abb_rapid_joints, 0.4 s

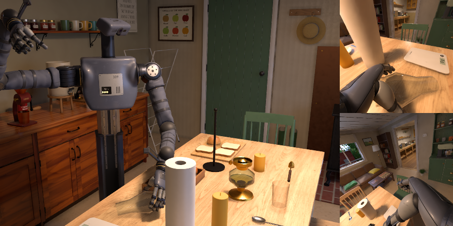R joints 88 66 -28 104 87 -90 74, 496 -311 691, 33 69 -64, 92 -38 6, 96, tips 15 -12 123, 21 106 124, 4 106 125, -13 107 122, -28 104 102. L joints 21 12 -24 75 36 -43 26, 609 72 53, 3 -56 -83, -100 -4 -1, 96, tips 15 19 119, 21 -112 121, 4 -113 122, -13 -114 117, -28 -111 98. Torso joints 789. Camera 1838 -198 746, -93 28 -24, 29 96 0
T_ROB_R: MoveAbsJ [87.9,65.7,-27.6,103.7,86.9,-89.5,74.4], vmax, fine, tool0;
T_ROB_R: g_MoveTo 96.0;
T_ROB_R: Set_thumb [14.9,-12.0,123.1];
T_ROB_R: Set_index [21.1,105.6,124.2];
T_ROB_R: Set_middle [3.9,106.3,125.3];
T_ROB_R: Set_ring [-12.5,106.7,121.6];
T_ROB_R: Set_little [-28.1,104.3,102.2];
T_ROB_L: MoveAbsJ [21.1,12.0,-23.9,74.8,35.6,-43.3,26.0], vmax, fine, tool0;
T_ROB_L: g_MoveTo 96.0;
T_ROB_L: Set_thumb [15.3,19.3,119.2];
T_ROB_L: Set_index [20.5,-112.1,120.8];
T_ROB_L: Set_middle [4.3,-113.0,121.7];
T_ROB_L: Set_ring [-12.7,-113.9,117.4];
T_ROB_L: Set_little [-28.1,-110.9,97.5];
Set_torso [788.7];

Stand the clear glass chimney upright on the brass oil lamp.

T_ROB_R: MoveAbsJ [87.9,65.6,-27.7,103.6,86.8,-89.6,74.3], vmax, fine, tool0;
T_ROB_L: MoveAbsJ [25.8,12.4,-33.3,80.7,20.2,-53.3,40.0], vmax, fine, tool0;
T_ROB_L: g_MoveTo 89.3;
T_ROB_L: Set_thumb [15.1,5.3,124.7];
T_ROB_L: Set_index [20.5,-99.2,125.7];
T_ROB_L: Set_middle [4.3,-100.5,125.6];
T_ROB_L: Set_ring [-12.6,-98.9,121.2];
T_ROB_L: Set_little [-28.1,-100.5,104.3];
